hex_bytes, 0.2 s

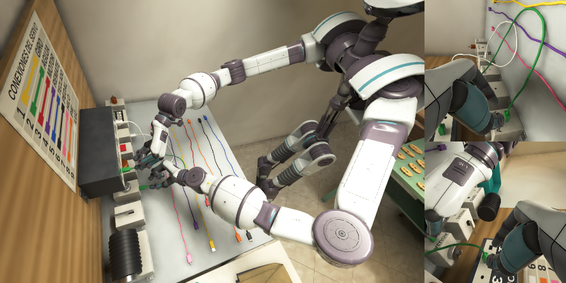R -191 646 408, -73 62 -29, 34 -4 -94, 8, tips 22 39 153, 24 77 155, 9 55 80. L -148 792 405, -75 62 -25, 34 4 -94, 9, tips 22 -37 153, 23 -79 155, 9 -54 82. Base. Camera 869, 11 76 64, 99 -14 0

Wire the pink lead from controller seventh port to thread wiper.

85474F6EF8DE7F38B9EAF7FF7F38007FE80E8008007EA84478E8576537167F0749E6B7F78138008037F48018007F1829800800800
